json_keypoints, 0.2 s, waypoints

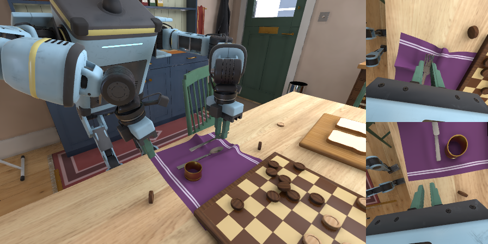R 514 -152 67, 4 24 -97, 99 -13 1, 16. L 594 87 57, -1 2 -100, 99 -13 -1, 18. Base. Camera 882 -373 388, -63 61 -48, 70 71 -1
{"right": {"points": [509.5, -180.0, 183.3, 496.2, -149.2, 66.7, 532.0, -153.9, 66.9]}, "left": {"points": [594.5, 84.7, 176.7, 612.8, 84.4, 56.6, 575.1, 89.5, 56.9]}, "base": [0.0, 0.0, 0.000]}

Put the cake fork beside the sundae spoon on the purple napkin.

{"right": {"points": [477.4, -213.7, 183.5, 462.9, -192.0, 65.0, 498.7, -196.7, 65.2]}, "left": {"points": [581.0, 40.4, 177.1, 597.1, 38.9, 57.1, 564.3, 43.5, 57.2]}, "base": [0.2, 0.4, 0.000]}
